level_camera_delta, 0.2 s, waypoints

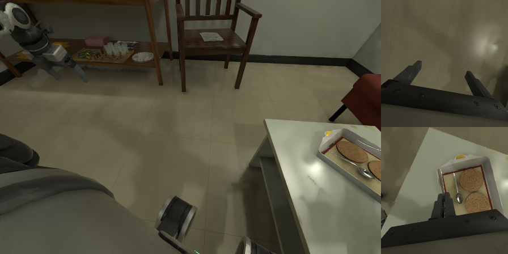R 560 350 213, -24 89 39, 85 0 52, 4. L -458 292 517, 5 96 26, 99 -1 -14, 107. Base. Head 28 48. Camera 500, 0 74 67, 100 0 0

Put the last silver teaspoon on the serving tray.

R500500498500500500496 L500500500500500501501 B500500512 E499500
